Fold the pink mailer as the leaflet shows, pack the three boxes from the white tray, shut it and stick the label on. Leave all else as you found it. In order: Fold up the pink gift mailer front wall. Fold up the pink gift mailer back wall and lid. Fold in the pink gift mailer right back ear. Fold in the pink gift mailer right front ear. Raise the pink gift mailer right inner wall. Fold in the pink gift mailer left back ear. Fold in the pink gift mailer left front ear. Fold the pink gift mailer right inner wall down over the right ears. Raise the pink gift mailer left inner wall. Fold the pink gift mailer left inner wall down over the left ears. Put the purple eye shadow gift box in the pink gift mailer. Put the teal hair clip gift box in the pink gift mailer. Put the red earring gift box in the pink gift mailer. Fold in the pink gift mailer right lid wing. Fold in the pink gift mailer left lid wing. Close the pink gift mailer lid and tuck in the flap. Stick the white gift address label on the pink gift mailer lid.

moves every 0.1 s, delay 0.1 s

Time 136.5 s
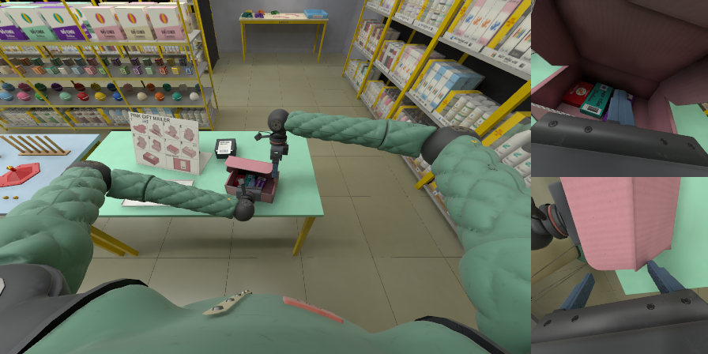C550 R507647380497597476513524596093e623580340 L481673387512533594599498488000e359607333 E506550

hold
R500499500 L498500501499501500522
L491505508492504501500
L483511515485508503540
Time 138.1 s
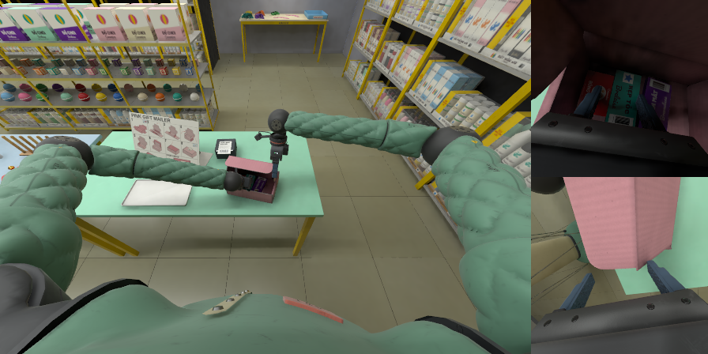C550 R507647380497597476513524596093e623580340 L470691401518575563597498475061e354588339 E506550

L512501496
L511500496e511502508
L508495494502500499500
L505490494503500498500
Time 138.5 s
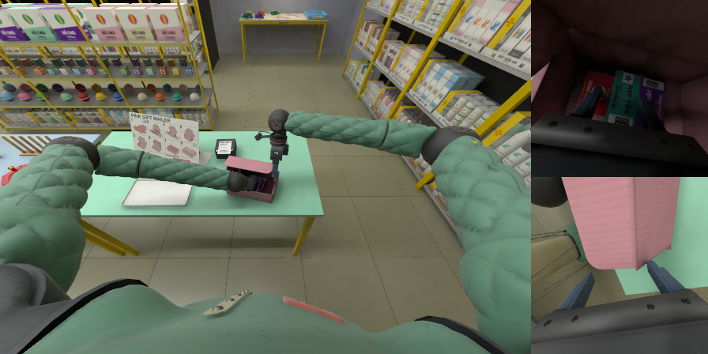C550 R507647380497597476513524596093e623580340 L474691400518575563597498475061e357589341 E506550

L501491495
L500494498
L500498499501500500500
hold
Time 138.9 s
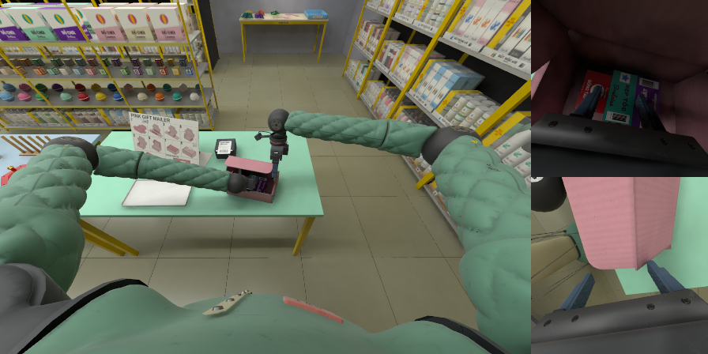C550 R507647380497597476513524596093e623580340 L474689399519573565597497475061e355589339 E506550

L501499499
hold
hold
L500498498
hold
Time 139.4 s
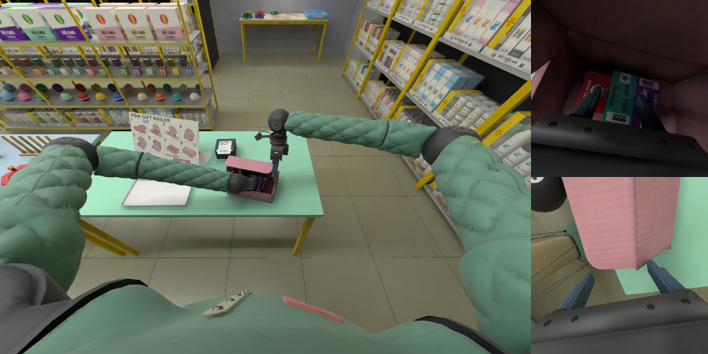C550 R507647380497597476513524596093e623580340 L474689399519573566597497475061e355589339 E506550

hold
hold
L498487489505500500496
L495474479509500499489e487501489
L492464468512500499500e480499484
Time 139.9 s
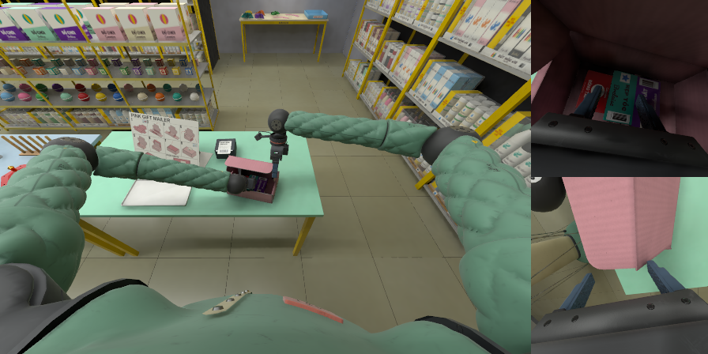C550 R507647380497597476513524596093e622580339 L473686396519570568597498475050e352589336 E506550

L491460463512501500497e481496484
L489462458506503504500e481488487
L489465457498506508500e484478492
L490465458492511513500e485465497
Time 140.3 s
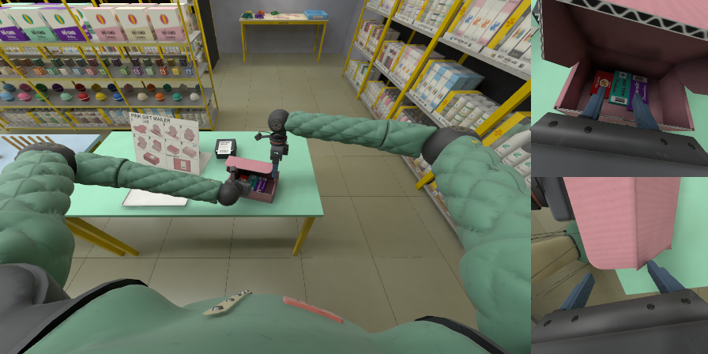C550 R507647380497597476513524596093e623580340 L469671382519563575596503473047e343584331 E506550

L491461463487515517505e486457499
L492459472483521520500e485460495
L494457480480525522512e485471492
L495457487479528522500e492478496
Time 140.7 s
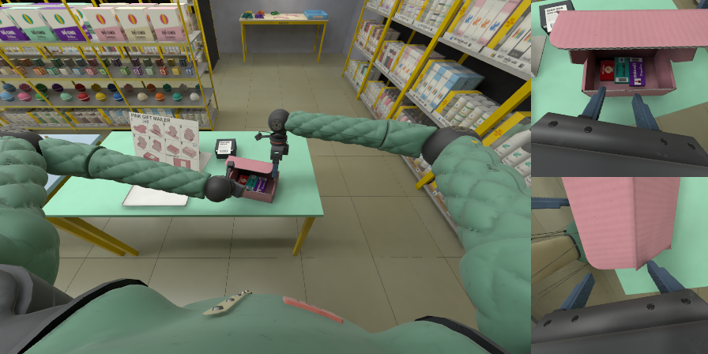C550 R507647381497597476513524596093e623580340 L465654368517582554581519445059e336570327 E506550

L497456492478530522508e504470509
L501460499477531519500
L506462507476532516510
L511467516475533512500
